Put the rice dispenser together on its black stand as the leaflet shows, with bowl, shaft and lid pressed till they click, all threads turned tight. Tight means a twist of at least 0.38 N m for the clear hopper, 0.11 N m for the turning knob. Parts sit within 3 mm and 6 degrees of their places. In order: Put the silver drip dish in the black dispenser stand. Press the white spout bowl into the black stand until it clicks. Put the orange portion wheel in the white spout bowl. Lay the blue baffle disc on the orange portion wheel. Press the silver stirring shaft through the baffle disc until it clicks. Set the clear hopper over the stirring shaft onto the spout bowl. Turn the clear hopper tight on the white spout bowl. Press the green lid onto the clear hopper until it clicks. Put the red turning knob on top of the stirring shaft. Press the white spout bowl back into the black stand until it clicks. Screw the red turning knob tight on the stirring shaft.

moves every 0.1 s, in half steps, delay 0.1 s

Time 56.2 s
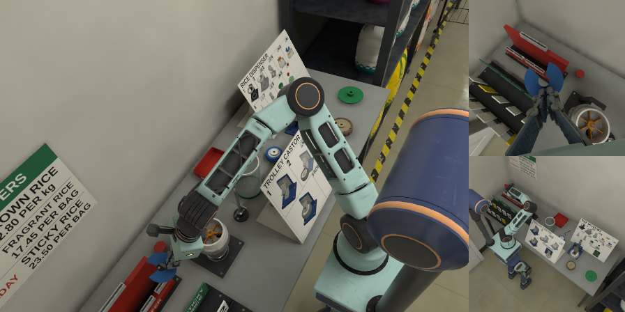C551 R423724343456590496473491596003e515644406

R533516548492532480500e514500509
R532514545494532480500e511498506
R530514543494532480500e509500506
R530514541494532480500e509500504
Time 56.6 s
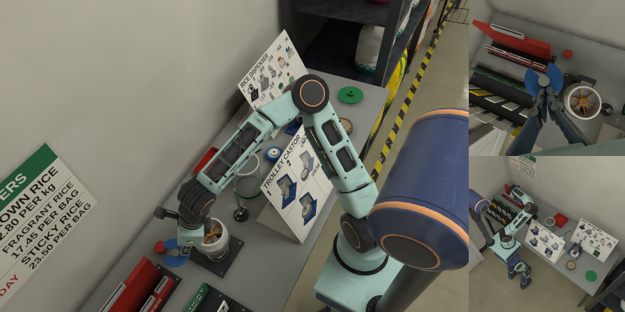C551 R430728353468595500496499600003e518644408

R530514541494532480500e509500504
R530514541494532480500e507500506
R530516543496532481500e507500506
R530516543495534483500e509502506
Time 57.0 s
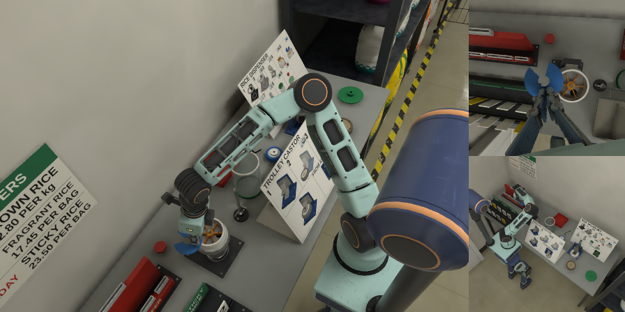C551 R436731362482598501521503598003e520644410

R532518543495534483500e509504508
R532524543495530483500
R527532538497528483500
R519534526498522487500
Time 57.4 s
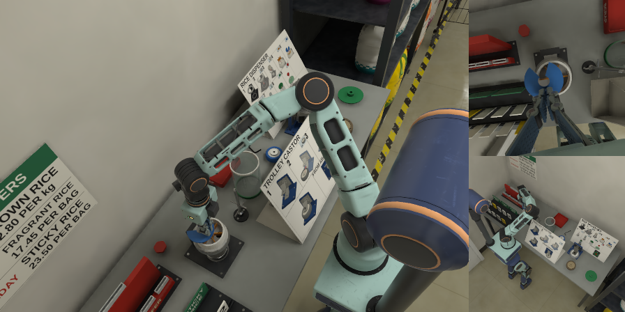C551 R443736372495600500544502590003e522645411

R509532514499512494500
R505520505501506496500
R502506502500502498500
hold
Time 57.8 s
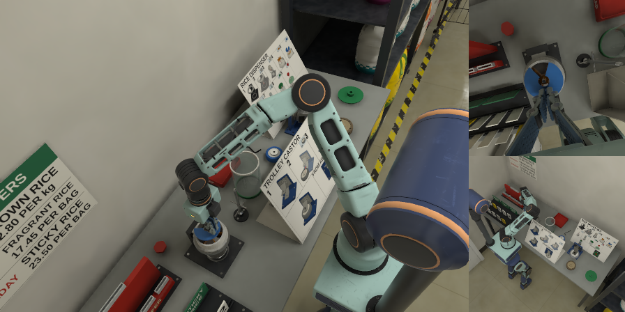C551 R445741375501600500552500585003e521647412

hold
hold
R500504498
R502510498
R502512498500500502500
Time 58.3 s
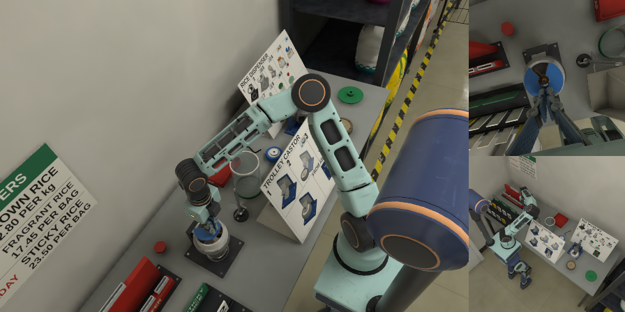C551 R445741375501600500552500585003e521647412

R502510498
R502510498e499506506
R503512496e499508506
R502512498e497506504
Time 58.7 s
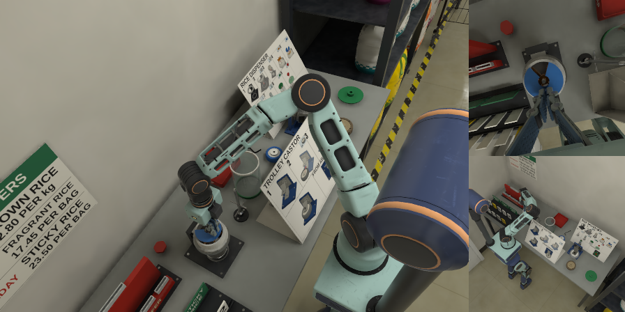C551 R446744375500600500552500585003e521647413

R502512500
R500510500
R500512500
R500512500
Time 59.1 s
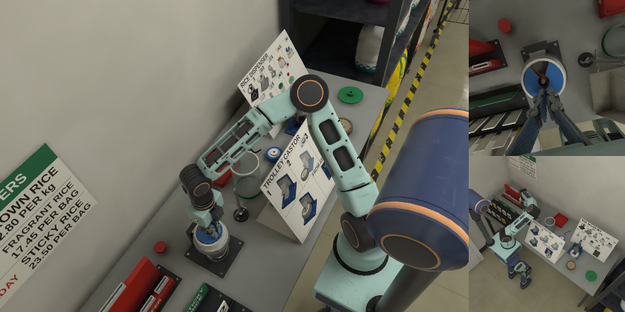C551 R446746374500600500552500585003e520648413

R500510500
R500512500
R500510500
R500500500
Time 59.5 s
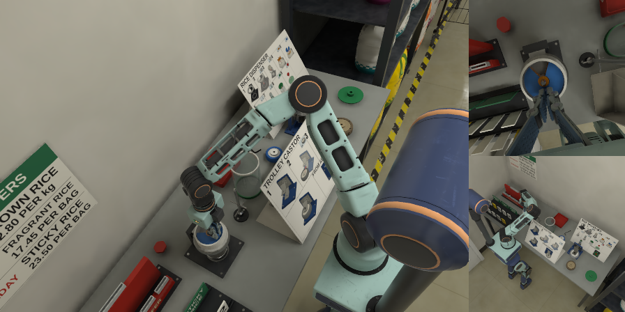C551 R446749374500600500552500585003e520649414

hold
hold
hold
hold
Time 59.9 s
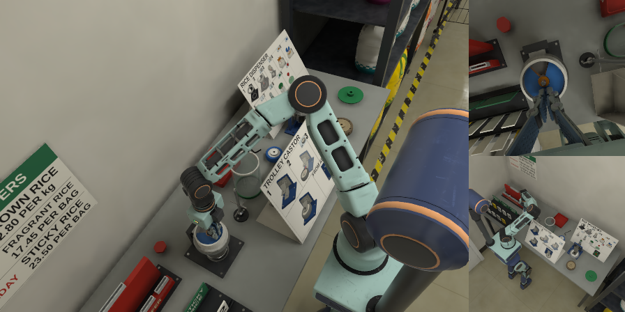C551 R446749374500600500552500585003e520649414

hold
R500500500500500500510
R500500500500500500507
hold
hold
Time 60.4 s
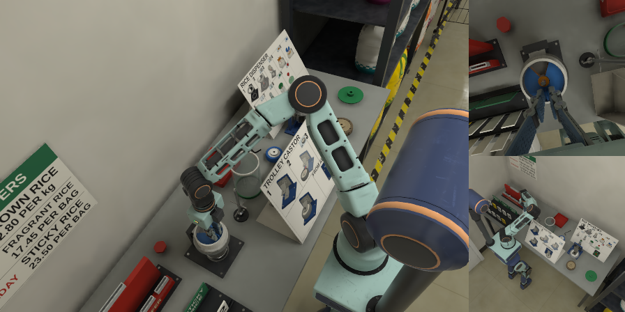C551 R446749374500600500552500585013e520649414

hold
hold
R500478500500500500531
R502454502500498500500
R503444505500490500500
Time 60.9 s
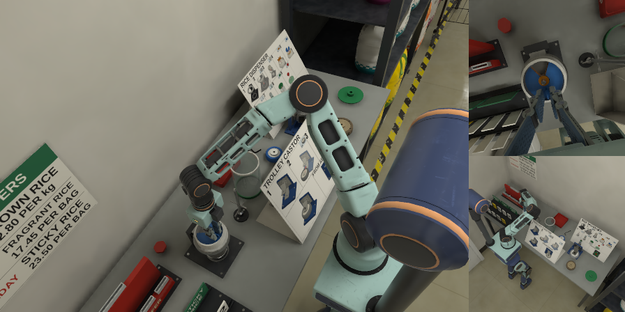C551 R446745374500600500552500586019e520648413

R504446509500482500500e522492504
R508458522500472500500e524504513
R512472533500464500500e527510520
R514484540500462500500e528514524
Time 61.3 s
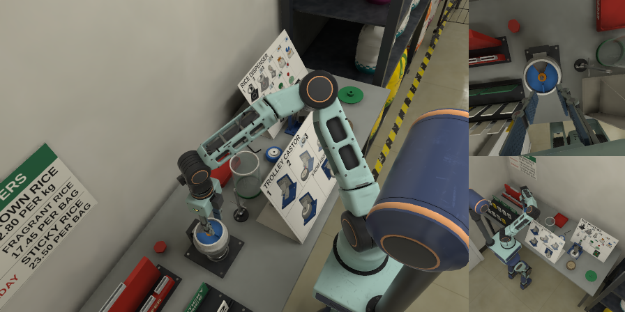C551 R448735378500600500537500593044e525646414

R514490540500462500500e525516526
R515494538502462500500e524518523
R515494536502462500500e524520523
R516496534502462500500
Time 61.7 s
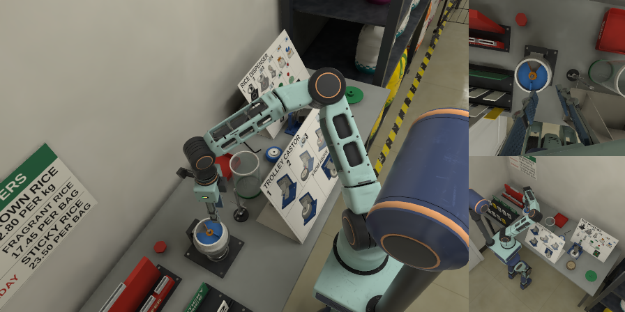C551 R451733386499600500509500600044e531649419

R514496533500462500500
R513496535500460500500
R511496535500462500500
R514498533502462500500
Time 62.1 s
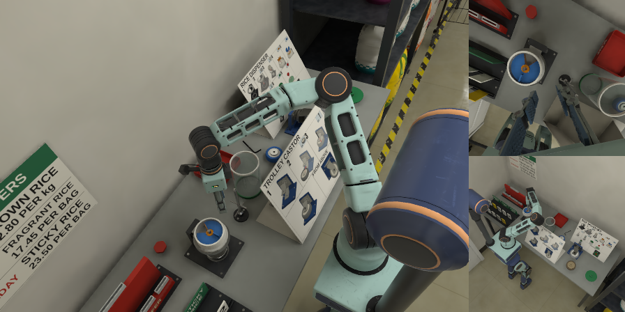C551 R454732394500600500479500598044e536654423

R514498533502462500500e519524518
R516498534502462500500e518526520
R513498535500462500500
R513498535500460500500
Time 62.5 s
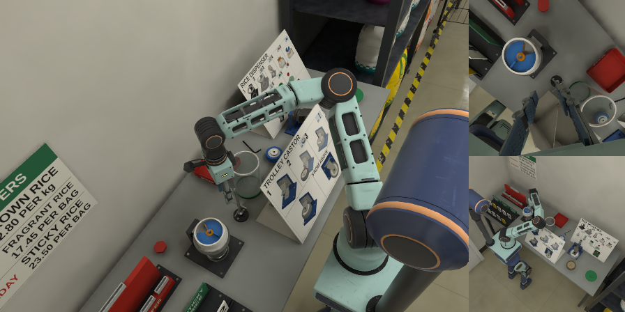C551 R457731401500600500452500588044e541659427

R515498536500462500500
R516500540502462500500
R514506540502462500500e520526514
R514518533502464500500e517532516
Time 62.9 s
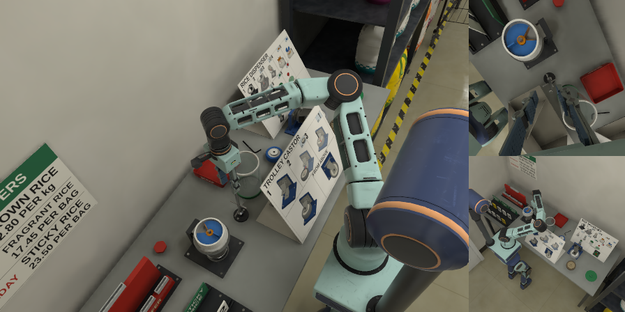C551 R460731409500600500429500570044e545663431

R511528527500466500500e513532515
R507530518500476500500e508526512
R502528509502486500500
R500518500502492500500
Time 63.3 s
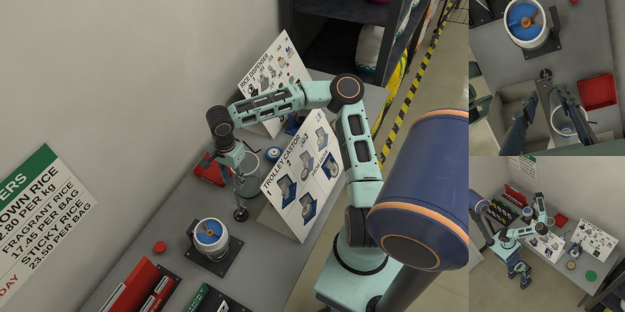C551 R462737414500600500415500553044e548670434

R500506500
hold
hold
R501518496498500500500
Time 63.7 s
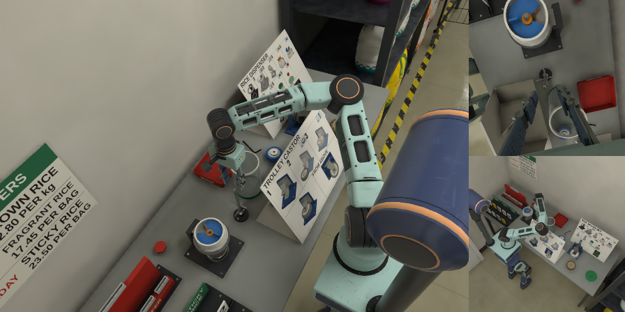C551 R462738414500600500414500551044e548671434

R504538493
R503550495
R502550498e498526510
R500550500500502500500e498526510
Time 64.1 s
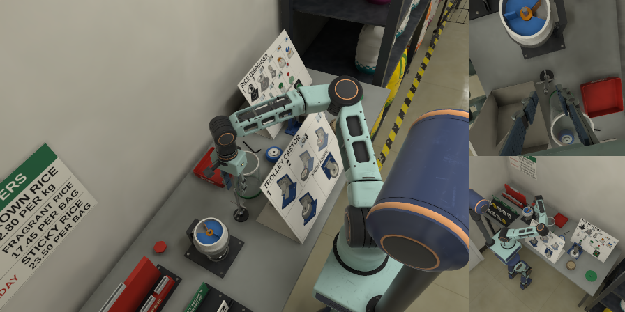C551 R463746414500600500414500551044e548673435

R500552500e496528509
R500550500
R500550500
R500546500
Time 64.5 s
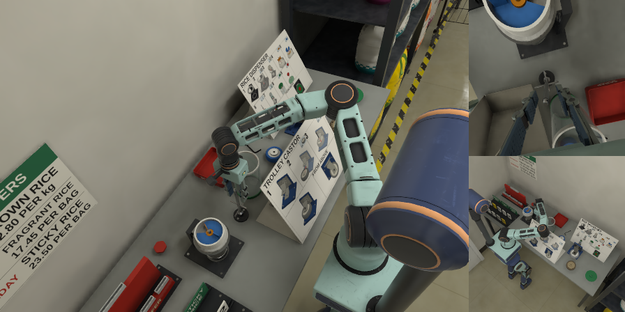C551 R463757414500600500414500552044e548679437

R500536500
R500520500
hold
hold
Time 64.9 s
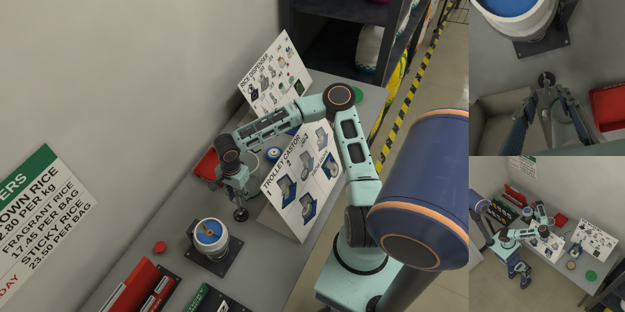C551 R463764414500600500414500552044e547682438

R500500500500500500460
R500500500500500500460
R500500500500500500460
hold
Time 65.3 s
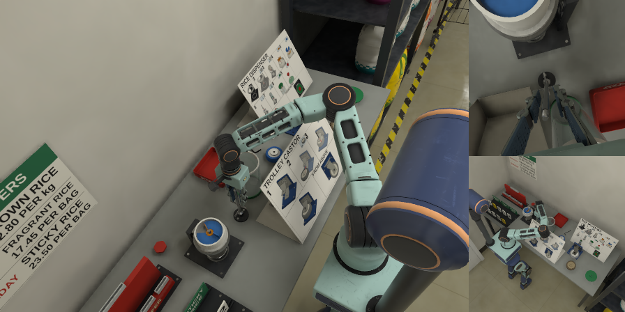C551 R463764414500600500414500552024e547682438

hold
hold
hold
hold
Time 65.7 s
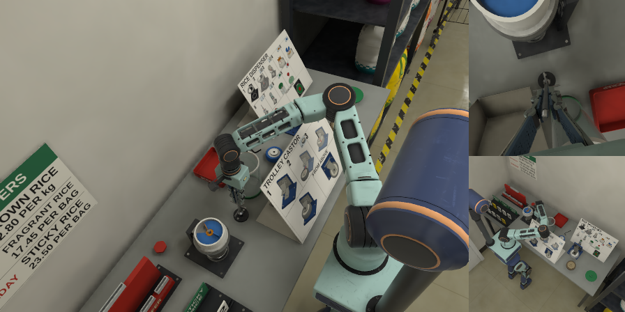C551 R463764414500600500414500552010e547682438

hold
hold
R500480500e502496498
R500462500e505488497
R500450500e503478495
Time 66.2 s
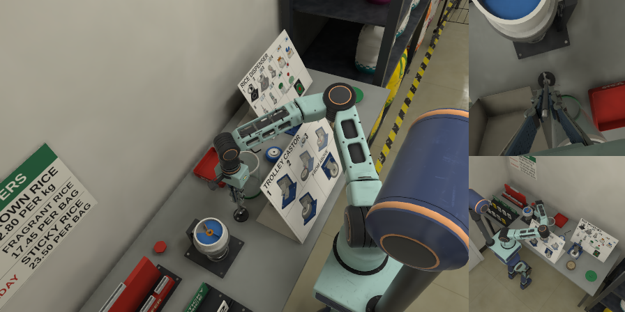C551 R463761414500600500414500552010e547682438

R495444497e500472492
R484432489e484468489
R470424476e468466485
R457418461e451460480
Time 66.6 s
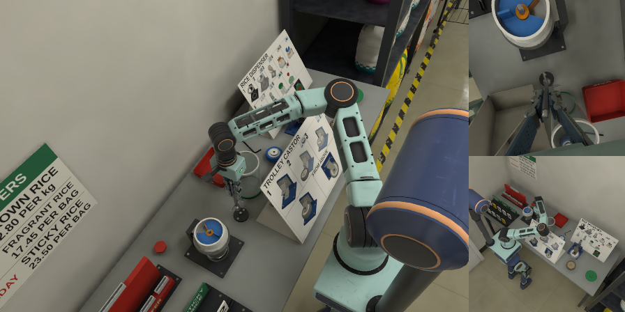C551 R461748412500600500415500552010e546676436

R453418450e444460476
R456420444
R461422439
R463426429
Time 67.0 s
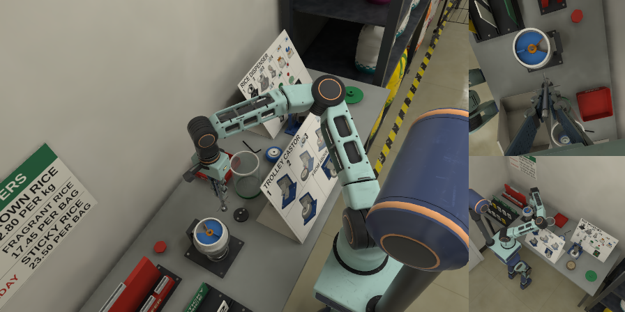C551 R451730401500600500415500552010e535667431

R465436421e444468464
R466456416e442478466
R467480420498500500500e445484468
R477506444e461496480
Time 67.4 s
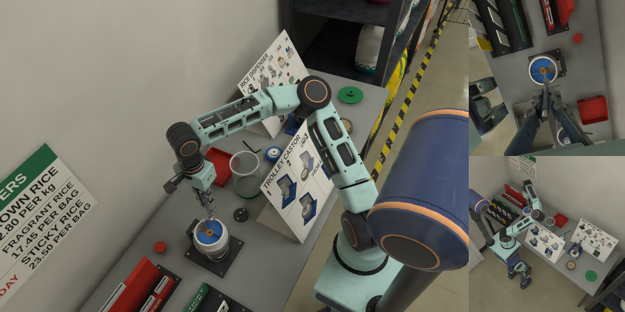C551 R443719383500600500415500552010e523659423

R488524471e479506494
R498520491e493508503
hold
hold
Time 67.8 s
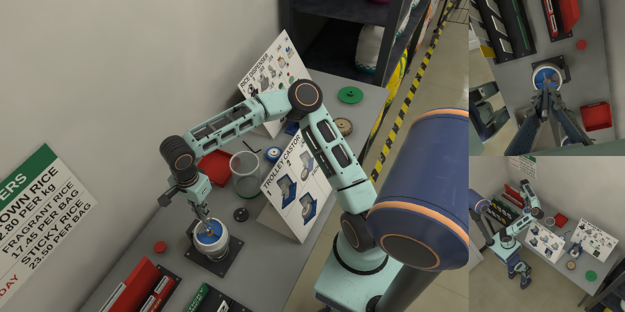C551 R441722377500600499415500552010e517659420

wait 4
R500500502
hold
hold
hold
R500500500
R500506500
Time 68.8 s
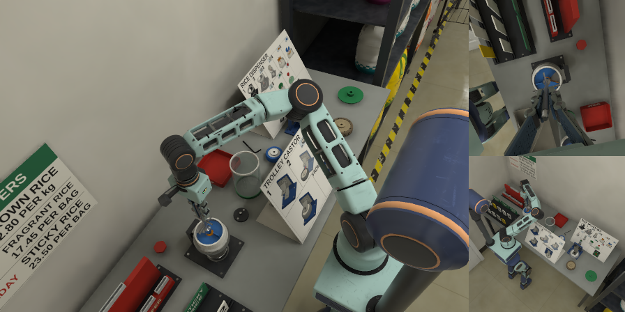C551 R441722378500600499415500552010e518660421

R498510502
R498510502500502498500
R498510502
R500510500
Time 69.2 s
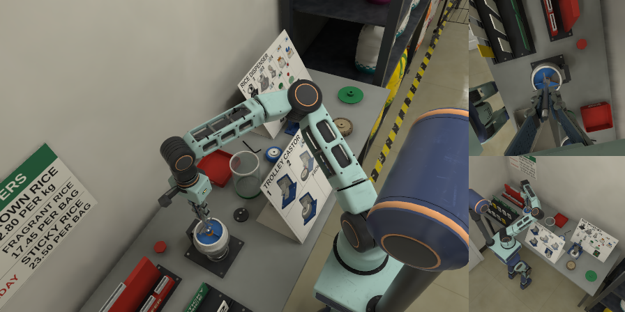C551 R440724378501600500415501553010e517660421

R500510500
R500510500
R500512500
R500500500
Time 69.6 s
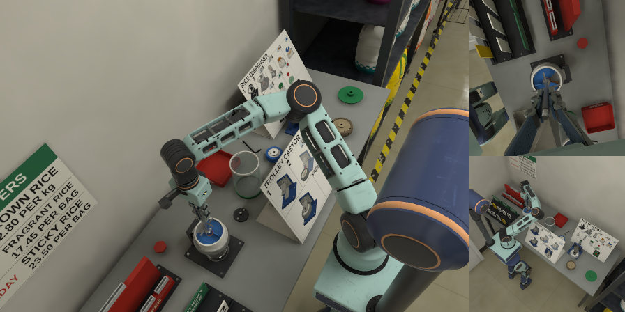C551 R440726378501600500415501553010e517661421

hold
hold
hold
hold
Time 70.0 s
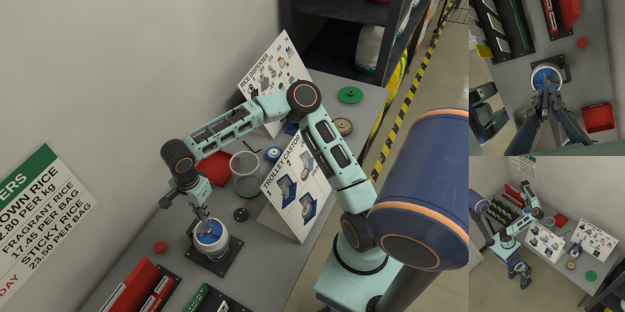C551 R440726378501600500415501553010e517661421

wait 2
R500498500
hold
R498496500498498502500
hold
R498502500
